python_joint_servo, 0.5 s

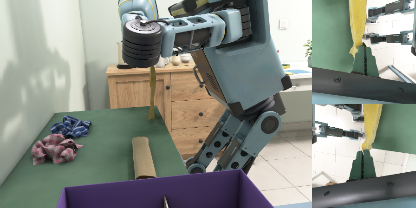R joints 112 49 -67 137 115 -90 -18, 291 -137 1037, -21 26 -94, 93 34 -11, 2. L joints 106 32 -62 133 108 -95 -5, 291 69 1035, -20 -26 -94, -94 32 11, 2. Torso joints 417. Base. Camera 393 1085 1153, -10 -95 -28, -99 11 -4
right.servo_j([1.951, 0.854, -1.174, 2.388, 2.010, -1.576, -0.322])
right.gripper.move(0.002)
left.servo_j([1.842, 0.564, -1.087, 2.322, 1.878, -1.653, -0.092])
left.gripper.move(0.002)
torso.move(0.417)
base.move(0.000, 0.000, 0.000)

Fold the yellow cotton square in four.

right.servo_j([1.921, 0.832, -1.253, 2.317, 1.913, -1.580, -0.400])
right.gripper.move(0.003)
left.servo_j([1.809, 0.571, -1.155, 2.253, 1.792, -1.657, -0.197])
